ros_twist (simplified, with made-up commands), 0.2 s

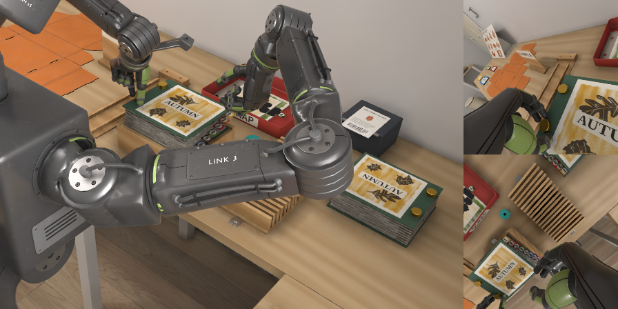R 433 -157 1021, -6 89 -46, 3 -46 -89, 21, tips 15 29 124, 24 64 125, 6 65 125, -10 40 66, -21 39 60. L 423 76 913, 0 0 -100, -56 -83 0, 26, tips 15 -26 124, 24 -67 125, 6 -68 125, -10 -40 65, -21 -39 59. Base. Camera -381 -716 1632, 66 43 -62, 59 -80 7

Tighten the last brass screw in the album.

right_twist: {linear: {x: 0.000, y: 0.000, z: 0.000}, angular: {x: 0.00, y: 0.00, z: 0.00}}
right_gripper: {position: 0.020}
right_thumb: {thumb_x: 0.000, thumb_y: 0.000, thumb_z: 0.000}
right_index: {index_x: 0.000, index_y: 0.000, index_z: 0.000}
right_middle: {middle_x: 0.000, middle_y: 0.000, middle_z: 0.000}
right_ring: {ring_x: 0.000, ring_y: 0.000, ring_z: 0.000}
right_little: {little_x: 0.000, little_y: 0.000, little_z: 0.000}
left_twist: {linear: {x: 0.000, y: 0.003, z: 0.001}, angular: {x: 0.01, y: 0.03, z: 1.91}}
left_gripper: {position: 0.026}
left_thumb: {thumb_x: 0.000, thumb_y: 0.000, thumb_z: 0.000}
left_index: {index_x: 0.000, index_y: 0.000, index_z: 0.000}
left_middle: {middle_x: 0.000, middle_y: 0.000, middle_z: 0.000}
left_ring: {ring_x: 0.000, ring_y: -0.001, ring_z: 0.007}
left_little: {little_x: 0.000, little_y: 0.000, little_z: 0.000}
cmd_vel: {linear: {x: 0.000, y: 0.000}, angular: {z: 0.00}}
